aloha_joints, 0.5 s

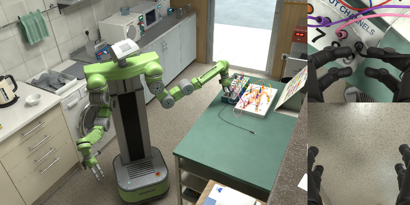R joints 26 -37 95 55 115 156 59, 396 -341 751, -2 3 -100, 87 48 0, 126, tips 18 -74 147, 18 74 147, -18 74 147, -18 -74 147. L joints 89 25 78 16 54 -136 129, 101 763 894, 5 21 -98, 97 -24 0, 20, tips 19 19 131, 18 -18 131, -18 -17 130, -18 17 130. Torso joints 517. Base. Camera 1691 -177 2111, -80 17 -57, 27 96 -9
[1.554, 0.442, 1.361, 0.273, 0.938, -2.374, 2.254, 0.16, 0.019, 0.019, 0.131, 0.018, -0.018, 0.131, -0.018, -0.017, 0.130, -0.018, 0.017, 0.130, 0.446, -0.643, 1.665, 0.967, 2.001, 2.718, 1.035, 1.00, 0.018, -0.074, 0.147, 0.018, 0.074, 0.147, -0.018, 0.074, 0.147, -0.018, -0.074, 0.147, 0.517, 0.000, 0.000, 0.000]

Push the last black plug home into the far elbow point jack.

[1.555, 0.489, 1.361, 0.246, 0.969, -2.417, 2.286, 0.43, 0.019, 0.036, 0.136, 0.018, -0.037, 0.138, -0.018, -0.038, 0.138, -0.018, 0.038, 0.138, 0.447, -0.644, 1.672, 0.963, 1.998, 2.721, 1.032, 1.00, 0.018, -0.074, 0.147, 0.018, 0.074, 0.147, -0.018, 0.074, 0.147, -0.018, -0.074, 0.147, 0.516, 0.000, 0.000, 0.000]
